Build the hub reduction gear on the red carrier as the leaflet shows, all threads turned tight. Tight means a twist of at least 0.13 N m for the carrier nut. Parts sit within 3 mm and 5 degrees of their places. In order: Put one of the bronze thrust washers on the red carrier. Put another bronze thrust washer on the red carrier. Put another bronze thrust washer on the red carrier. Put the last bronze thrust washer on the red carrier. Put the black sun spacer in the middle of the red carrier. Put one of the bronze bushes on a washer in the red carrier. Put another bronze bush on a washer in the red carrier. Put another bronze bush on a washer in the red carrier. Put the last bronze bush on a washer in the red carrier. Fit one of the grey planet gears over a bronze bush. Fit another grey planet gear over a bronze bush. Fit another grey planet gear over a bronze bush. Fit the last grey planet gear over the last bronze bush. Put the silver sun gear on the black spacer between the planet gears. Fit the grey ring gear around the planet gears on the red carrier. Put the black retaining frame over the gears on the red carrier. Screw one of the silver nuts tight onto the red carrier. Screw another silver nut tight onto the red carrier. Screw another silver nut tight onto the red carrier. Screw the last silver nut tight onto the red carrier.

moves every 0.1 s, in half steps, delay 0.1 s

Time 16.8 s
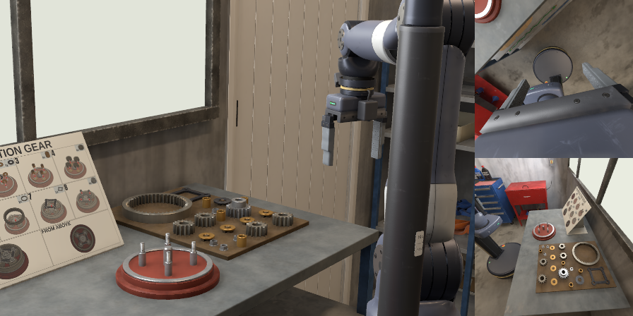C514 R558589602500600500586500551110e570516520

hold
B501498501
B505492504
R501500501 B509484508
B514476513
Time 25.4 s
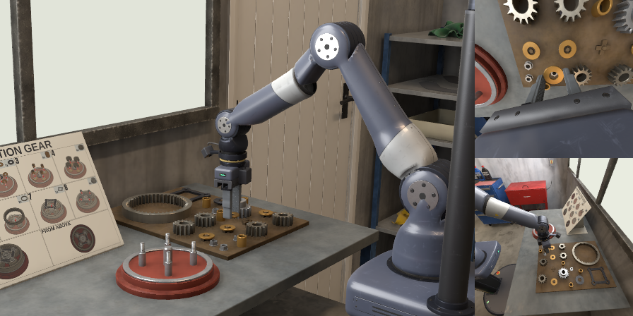C514 R499647686501600501537499593039e554537651

R466480403499478501500
R463480403500478500500
R465480401499476499500
R463480403497476500500
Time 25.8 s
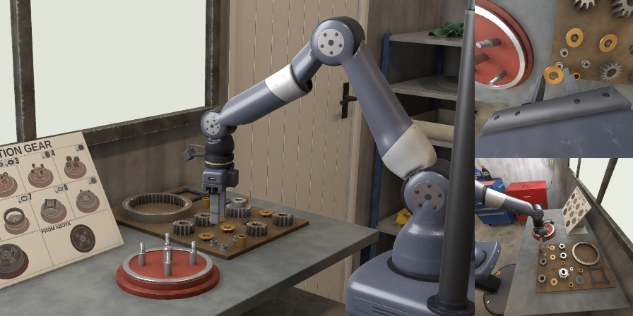C514 R491643665501600501520499598039e553534640

R465480404499478501500
R465482404500478500500
R468486410500478500500
R473494422499482501500
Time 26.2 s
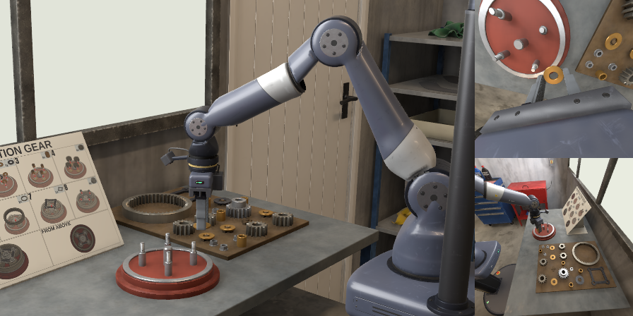C514 R483640644501600501503499600038e550534630

R485510451499488501500
R495522482
R500518497
hold
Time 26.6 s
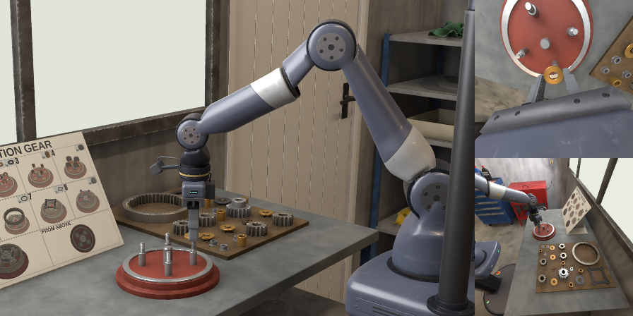C514 R480643638501600500497500600038e547535628

hold
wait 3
R503498503
hold
R503498503
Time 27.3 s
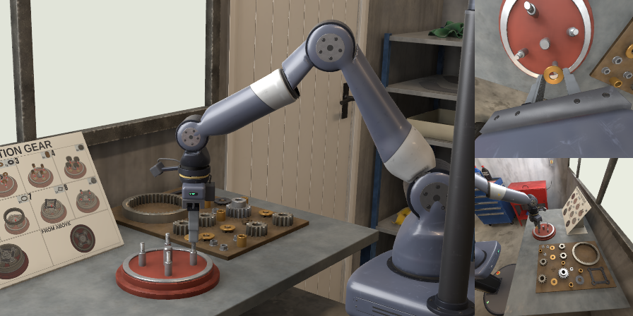C514 R480643638501600500498500600038e547535628

hold
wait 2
R503510503
R503522505500498500500
R503530505
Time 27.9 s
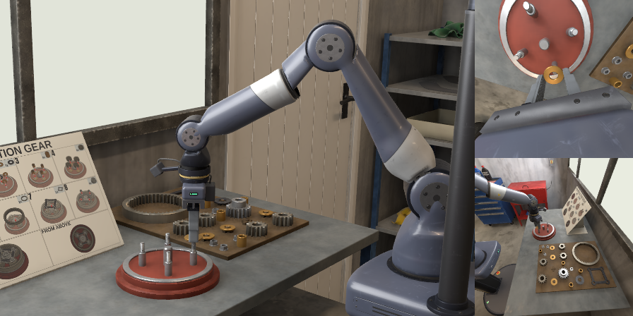C514 R480645638501600500497500600038e546536628

R503532503
R501534501
R501532501
R503532500
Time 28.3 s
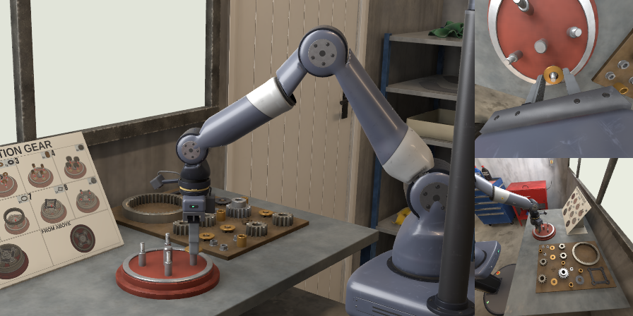C514 R480652639501600500497500600038e543539629

R503530500
R503522500
R501514501
hold
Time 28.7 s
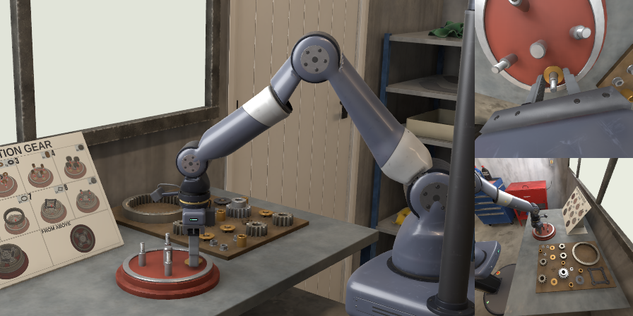C514 R480658639501600500497500600038e540542629

hold
R504500501500500500510
hold
hold
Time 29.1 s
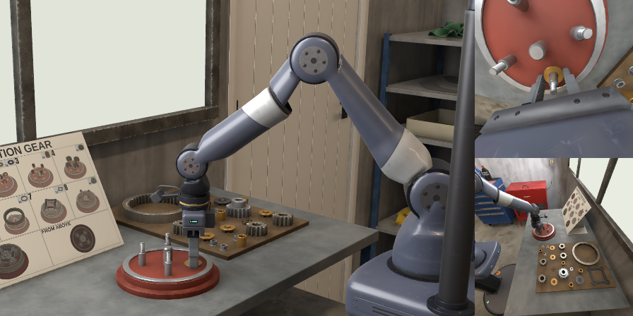C514 R480659639501600500497500600044e540542629

hold
hold
hold
R501474501
R502448504
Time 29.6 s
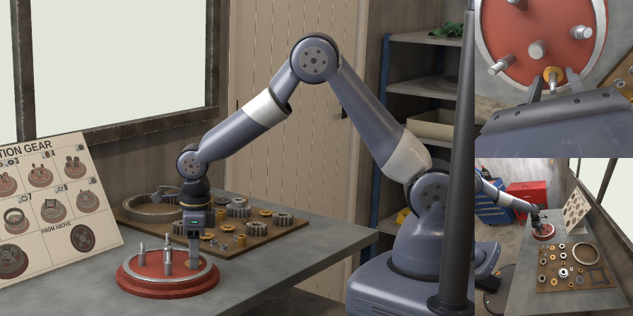C514 R480657639501600500497500600048e541541629

R504422517499504501500
R506414538500508500506
R510438570500516500500
R514476593500522500500
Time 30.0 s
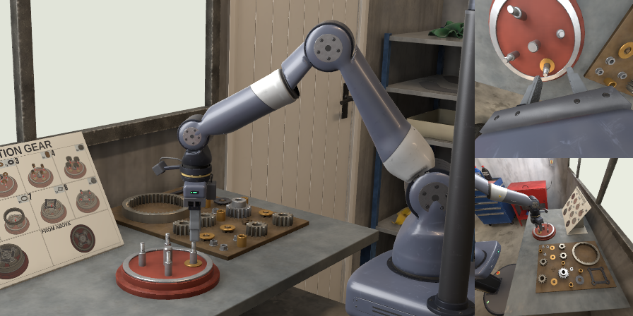C514 R481641647500600500503500600054e548535632

R513506606500524500500
R513524608500524500500
R513530606500522500500
R514530607501522501500
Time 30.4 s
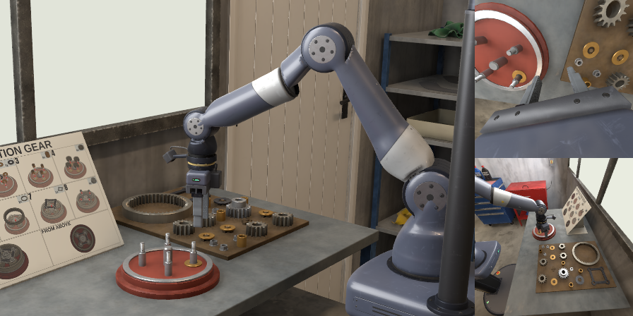C514 R484645670501600499521500598054e547539643

R514532598501522501500
R512534586501520501500
R509534553501512501500
R504532522
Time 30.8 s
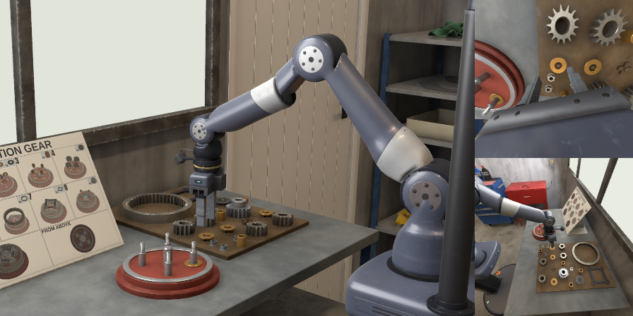C514 R486653688500600500534500594054e545546654

R500518503
R503506500500500500500
hold
hold
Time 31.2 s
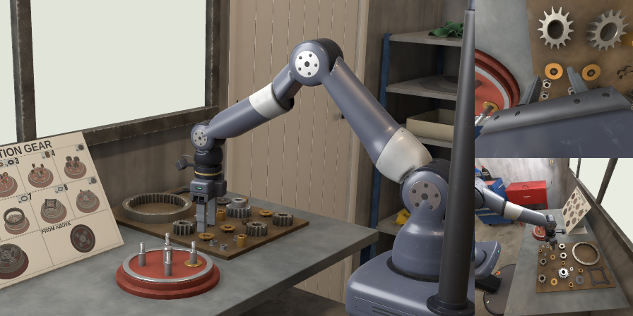C514 R486656689500600500535500594054e544547655

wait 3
R503498497
hold
R501498499
hold
hold
R501512501
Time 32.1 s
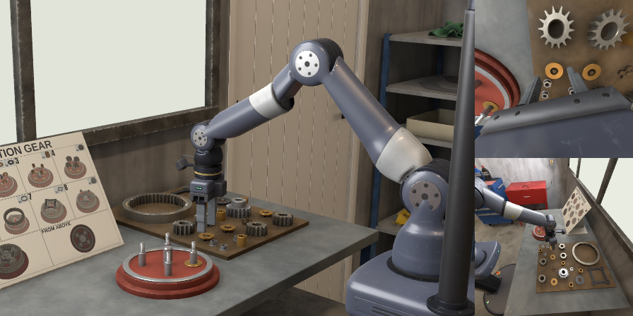C514 R486656689500600500535500594054e544547654

R501524501
R501524501
R503518500
hold
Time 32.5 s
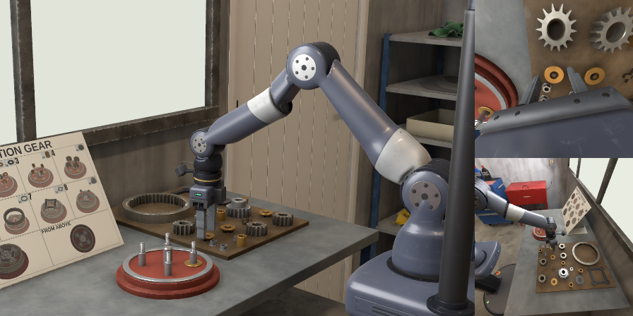C514 R485661689500600500535500594054e542549655

hold
R500498500501500499460
R501498499501500499460
R501498499500500500460
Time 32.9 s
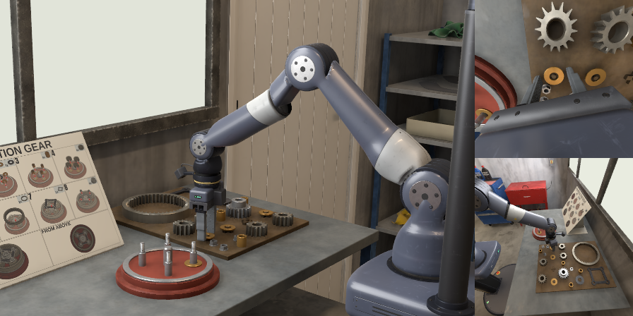C514 R485661689501600500535499594042e542550655

R503498500499500501460
R503498500500500500490
R503498500500500500490
R503498500500500500490
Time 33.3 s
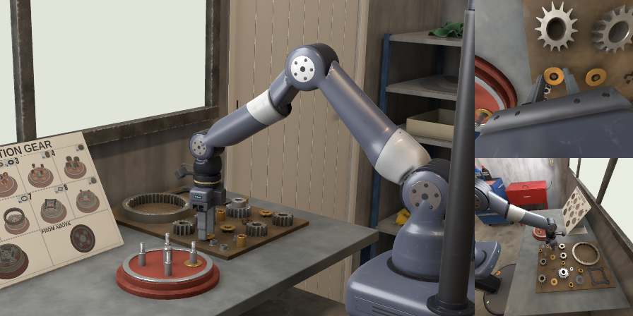C514 R485661689501600500535500594038e542550655

R503498500
hold
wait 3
R501480499
R500456497
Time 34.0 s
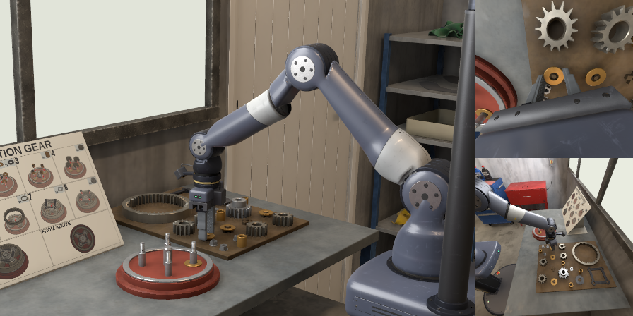C514 R485660689501600500535500594038e542549655

R491434484501496501500
R480424466500492500500
R465440440500486500500
R453464420500482500500
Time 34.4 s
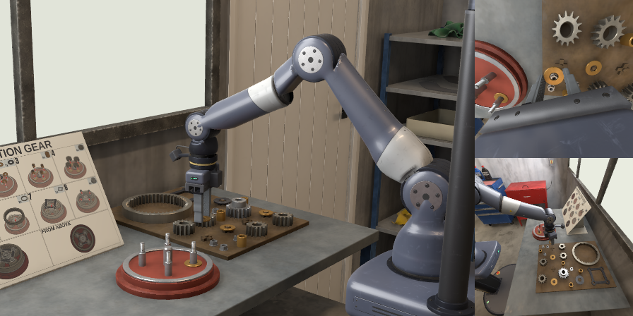C514 R481646681500600500529499596038e545543649

R445478411500480500500
R445484411499480501500
R444484410499480501500
R445486411500480500500
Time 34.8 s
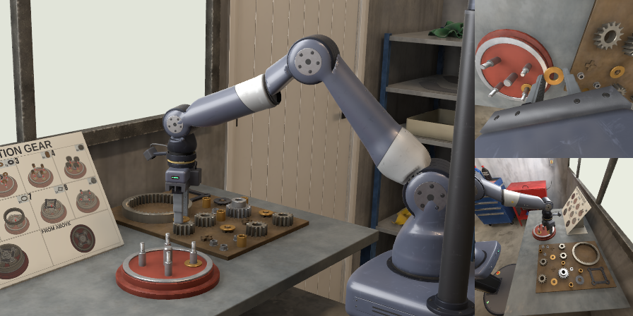C514 R468642662500600501514499599038e540545639

R447486409500478500500
R447486412499478501500
R449490416499480501500
R456496426499484501500
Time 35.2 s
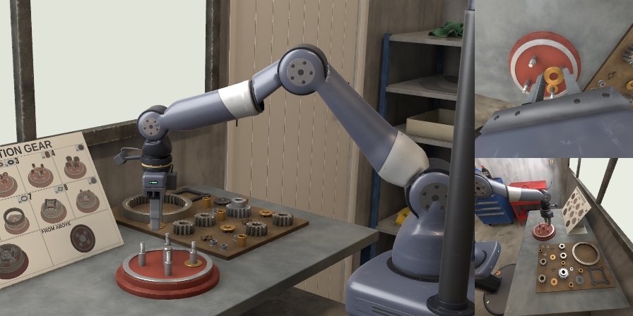C514 R456639642500600501498499600038e533550630

R475512453499490501500
R492524482
R499516499
R501504501
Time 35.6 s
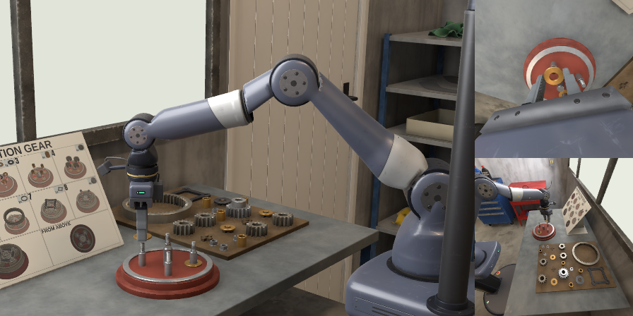C514 R452643636500600500493500600038e530553627

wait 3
R503498500
R503500500
R503510500501498499500
R503522500
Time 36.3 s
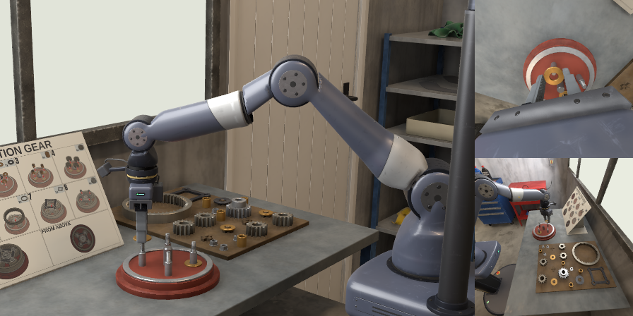C514 R452644636500600500493500600038e529554627

R503530500
R503532500
R503532500
R503532500
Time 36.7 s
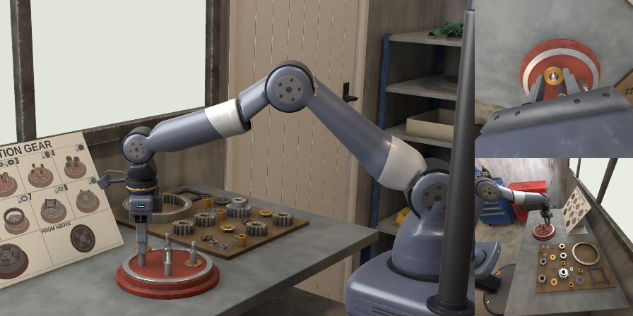C514 R452652636501600501493499600038e527557627

R503530500
R503528500
R503520500
R503512503
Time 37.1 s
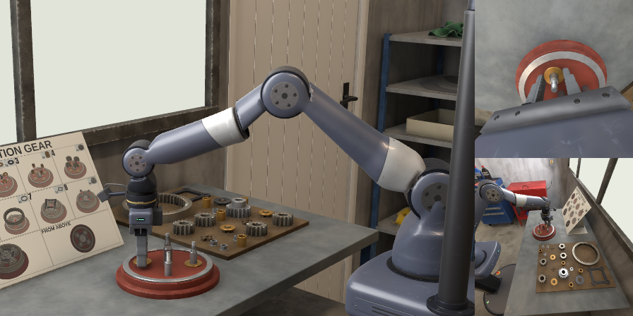C514 R452658636501600501493499600038e526560628

hold
R503500500
hold
hold
R503500500500500500510
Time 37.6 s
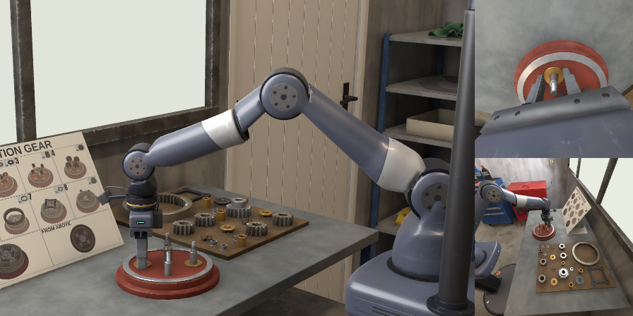C514 R452658636500600501493499600038e525560628

hold
hold
hold
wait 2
R503476500
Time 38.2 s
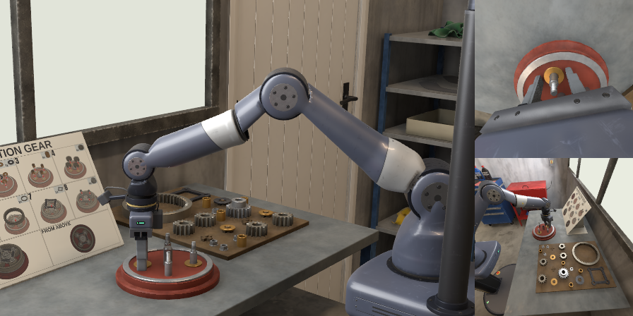C514 R452659636501600501493499600048e525560628

R503450503
R511424512500504500500
R521414527500508500506
R535428550500516500500
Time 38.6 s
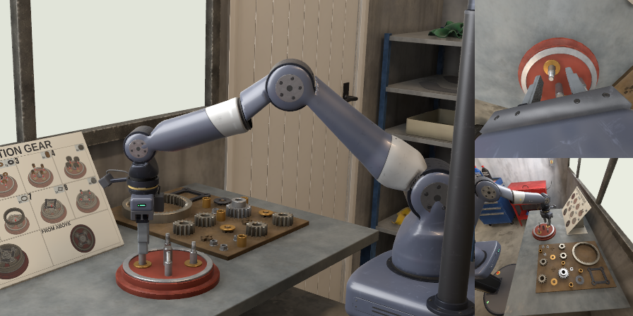C514 R454644639500600501495499600054e531553629

R551456572500522500500
R557488583500526500500
R562506587500528500500
R562516587500528500500
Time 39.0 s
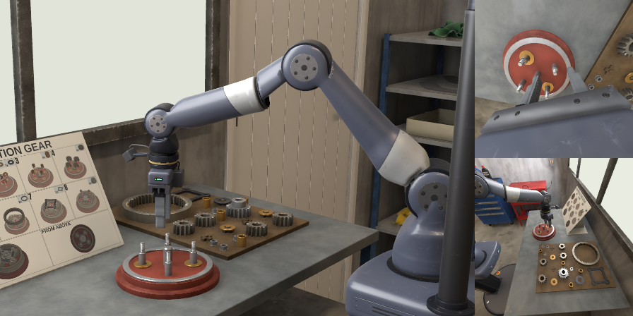C514 R465640656500600500514500599054e538545636

R563516589500528500500
R562518587500528500500
R562516587500526500500
R563516589500528500500
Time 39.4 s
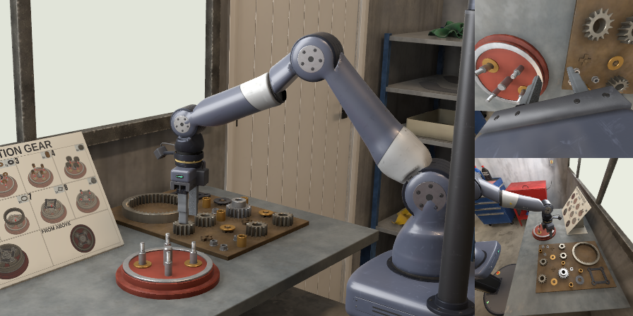C514 R478644675500600500535500594054e544543646

R563516589500528500500
R562518587501526501500
R560518586501526501500
R558520582500526500500
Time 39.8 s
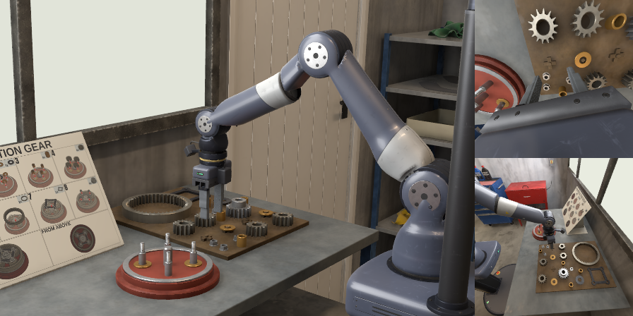C514 R492648695499600500554500584054e550543656

R549522568500522500500
R532528542501514499500
R514530515
R501520501
